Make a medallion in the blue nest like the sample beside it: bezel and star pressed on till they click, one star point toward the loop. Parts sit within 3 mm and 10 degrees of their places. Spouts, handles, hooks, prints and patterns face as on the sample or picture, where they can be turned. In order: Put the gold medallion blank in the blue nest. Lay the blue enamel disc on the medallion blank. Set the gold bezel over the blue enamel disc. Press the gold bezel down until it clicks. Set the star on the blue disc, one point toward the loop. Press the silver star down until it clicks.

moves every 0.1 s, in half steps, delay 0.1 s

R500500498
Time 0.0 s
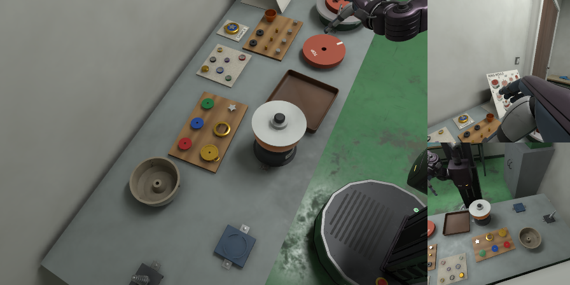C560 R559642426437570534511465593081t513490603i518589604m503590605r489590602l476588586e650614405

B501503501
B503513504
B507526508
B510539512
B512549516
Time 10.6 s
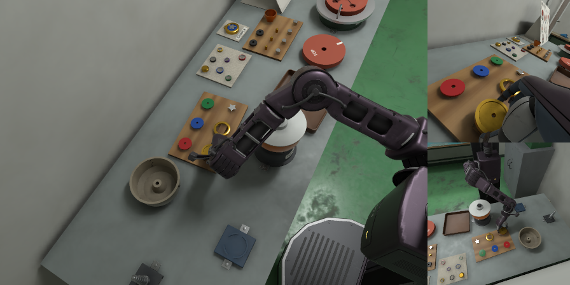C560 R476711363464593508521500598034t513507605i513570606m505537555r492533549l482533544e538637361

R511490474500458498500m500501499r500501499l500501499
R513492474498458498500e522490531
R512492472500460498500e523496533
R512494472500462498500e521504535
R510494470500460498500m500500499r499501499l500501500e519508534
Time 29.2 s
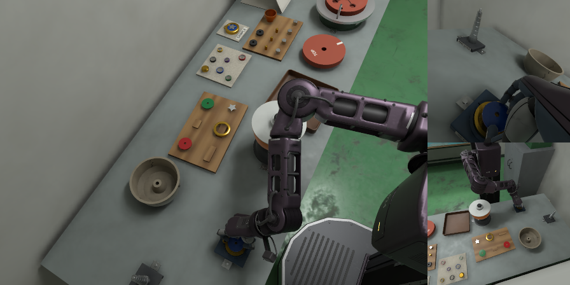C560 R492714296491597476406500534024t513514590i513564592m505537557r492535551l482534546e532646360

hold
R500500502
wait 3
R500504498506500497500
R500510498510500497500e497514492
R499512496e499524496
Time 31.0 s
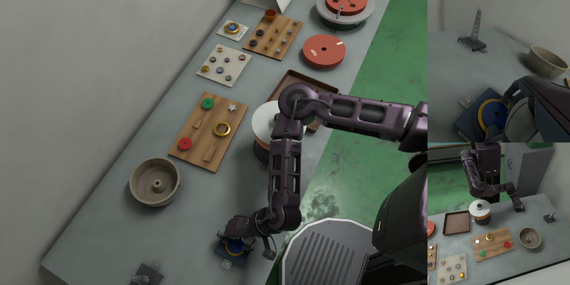C560 R492717295489594469406500534024t514514590i513564592m505537557r492535551l482534546e535655363

hold
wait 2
Rt499502500i500497500
R500498498t500501500i500499500
R500496498t500499500i500501500
R500490500t500497500i500504500
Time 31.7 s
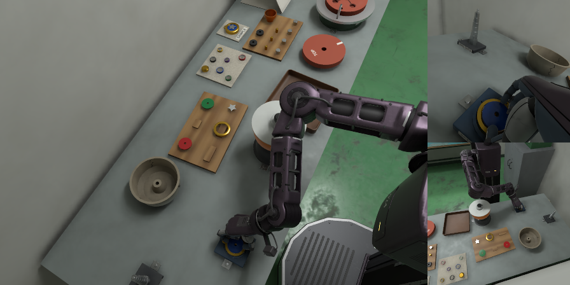C560 R492717295488593466406500534024t513514591i513564592m505537557r492535551l482534546e535656365

R503476504t500495501i500505500
R505464507t499496500i499504500m500500503r500500502l500500501e502468512
R505462509m500500504
R505468509m500500504l500500501
R503480506m500500503r500500502l500500501
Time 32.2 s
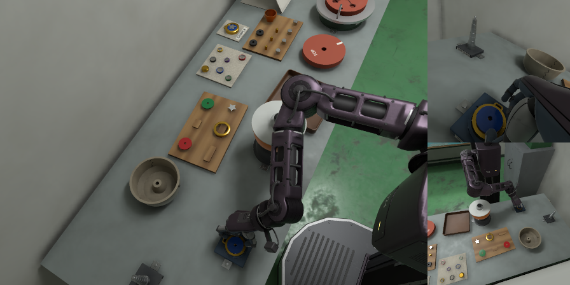C560 R493711297488593466406500534031t513509591i513569592m505537559r492535552l482534546e536651367

Rl500500501
Rl500500501
Rr500500501l500500501
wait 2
Rr500499501l500499501
Rt501499503i500503504
Rt502494509i499509510
R502500500t501487512i499515512l501499501
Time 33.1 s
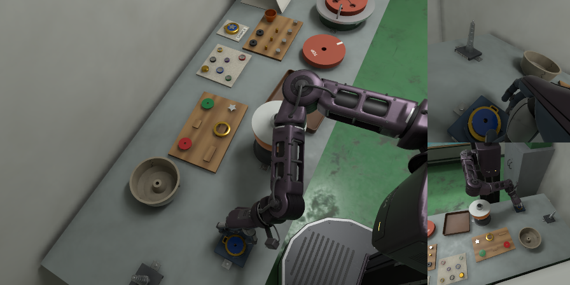C560 R493709298488593466406500534032t513509591i512570593m505537562r492534555l482533549e536649368

Rt500483509i500513508
Rt501487504i501509502
Rt499494501
Rt499497500
hold
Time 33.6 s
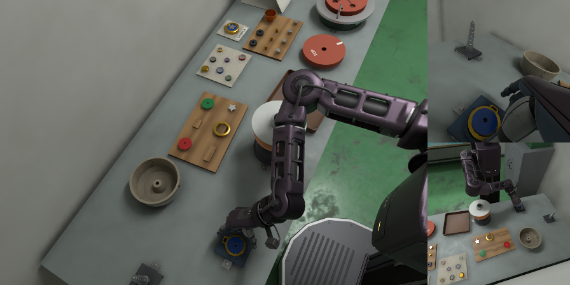C560 R493709298488593466406500534059t514490604i512588604m505537562r492534555l482533550e536649368

hold
R500486498t499507501i500494501
R498472500500498502500t500509501i500490501
R490456517498494502500t500508501i500491501
R481448539496490503500t500504501i500495501
R469452569492488501500t500502500i500499500e545456562
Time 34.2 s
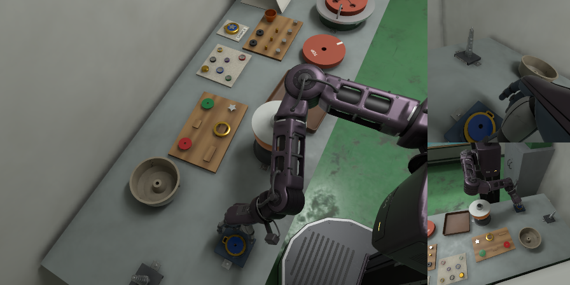C560 R492703300488593465405500532047t513498604i512579605m505537562r492534555l482533550e537646370

R462464592492488501500e556462571
R460476608492488503500e564472572
R465484614494488503500
R471494615494488501500
R475496614494488501500
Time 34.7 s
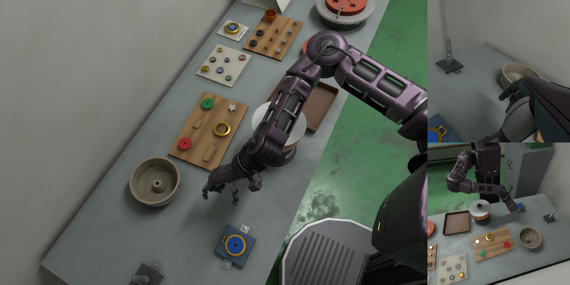C560 R483696324491590458402500521045t513500604i512578605m505537562r492534555l482533550e550638386

R482500618494488501500e545476532
R486502617496490501500
R490504618496490503500
R494508618496490503500
R502510619494488501500
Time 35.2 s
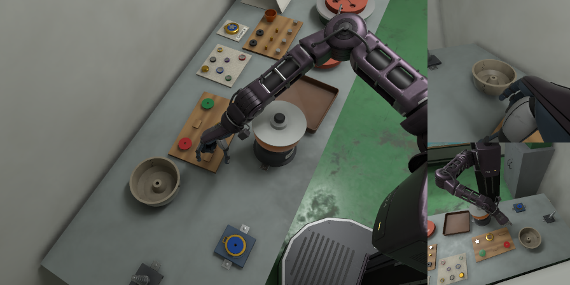C560 R478697353494588453401500513045t513500604i512578605m505537562r492534555l482533550e561634394

R510512618494488501500
R516516615494486501500
R519520612494486501500
R525526606494486501500
R527530597494486501500
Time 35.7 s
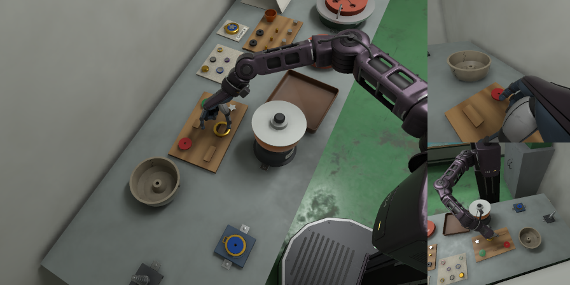C560 R481700382499585447400500502045t513500604i512578605m505537562r492534555l482533550e570651399

R523532567494488501500
R517532536496490501500
R510522513
hold
hold
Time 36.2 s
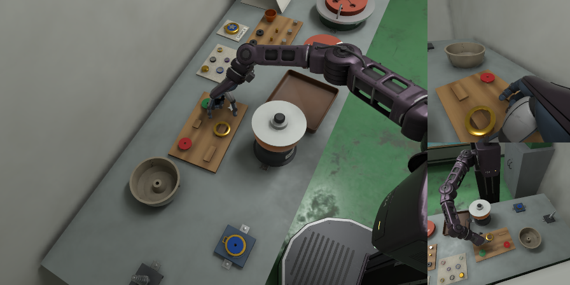C560 R485707395503583444400499494045t513500604i512578605m505537562r492534555l482533550e567660397

hold
R498508486
R494520475
R493530467e498508498
R493532467
R497530476
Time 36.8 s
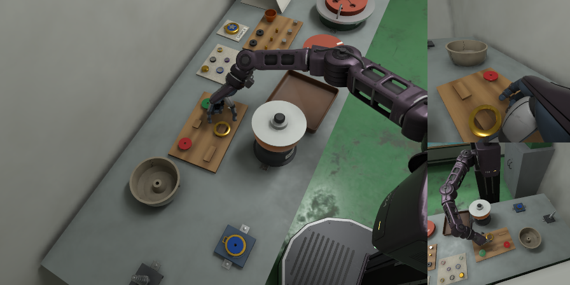C560 R485711391503583444400500495045t513500604i512578605m505537562r492534555l482533550e567661396

R500526486
R499514494
hold
hold
R502498498
